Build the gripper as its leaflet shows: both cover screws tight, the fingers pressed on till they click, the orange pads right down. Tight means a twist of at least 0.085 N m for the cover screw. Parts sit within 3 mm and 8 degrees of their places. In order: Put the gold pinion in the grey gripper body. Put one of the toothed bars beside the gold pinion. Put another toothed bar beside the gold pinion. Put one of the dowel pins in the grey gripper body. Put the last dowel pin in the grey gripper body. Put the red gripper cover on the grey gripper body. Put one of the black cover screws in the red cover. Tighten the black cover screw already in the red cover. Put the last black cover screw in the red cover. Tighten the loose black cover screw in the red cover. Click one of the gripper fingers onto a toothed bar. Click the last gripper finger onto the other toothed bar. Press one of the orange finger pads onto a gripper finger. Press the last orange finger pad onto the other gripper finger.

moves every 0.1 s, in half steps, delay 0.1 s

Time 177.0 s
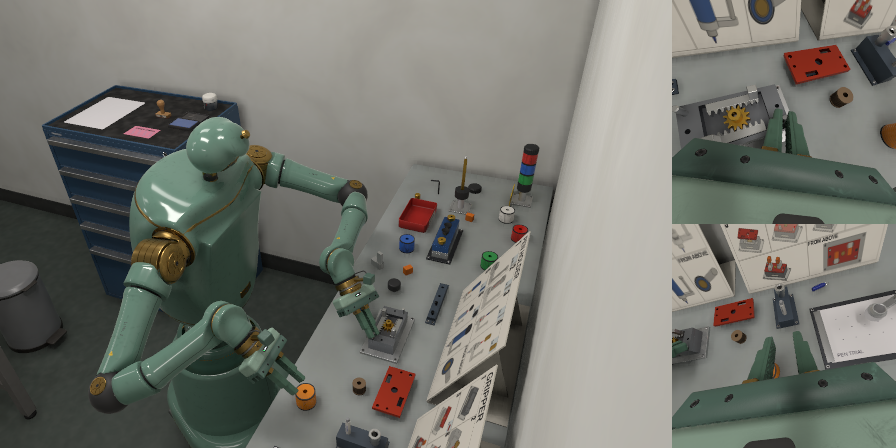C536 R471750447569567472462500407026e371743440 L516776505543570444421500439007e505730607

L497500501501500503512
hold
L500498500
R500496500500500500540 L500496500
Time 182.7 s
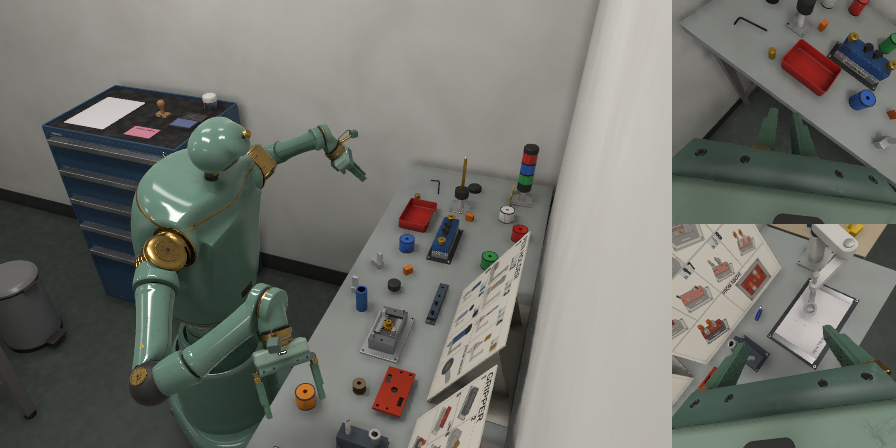C536 R472741427526573437408501462103e398731437 L516753668564576504505500400019e424745694

B518545501
B520552500
B522557500
B524561501
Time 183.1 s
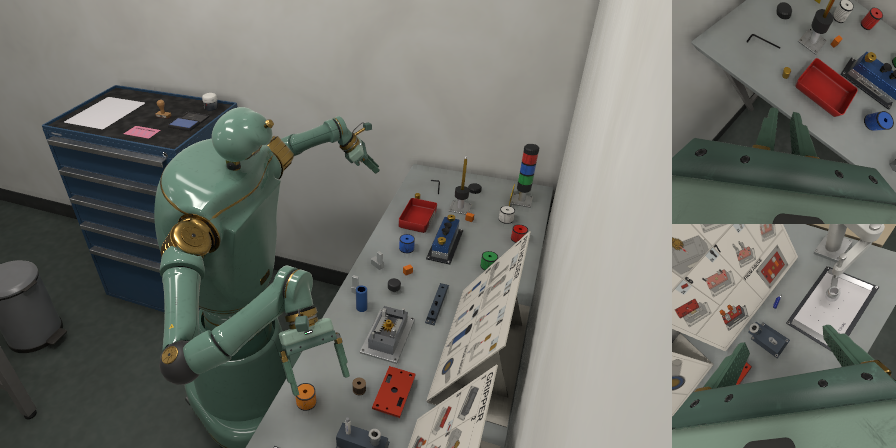C536 R489741444526573437408500462103e416731456 L532753685564577504505500400019e442745713

B525563501
B525563500
B524560500
B522555501
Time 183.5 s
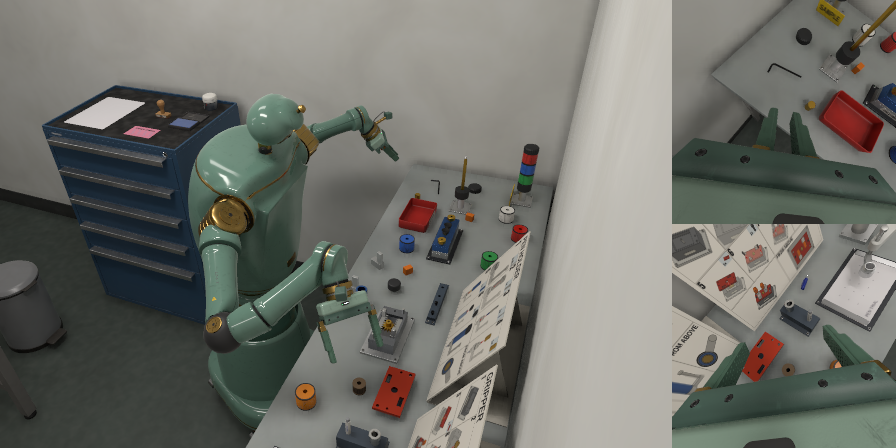C536 R508741465526573437408500462103e436731477 L552754706564577504505500400019e461745734

L498498499 B519549501
B516541500
B513532500
B508521501
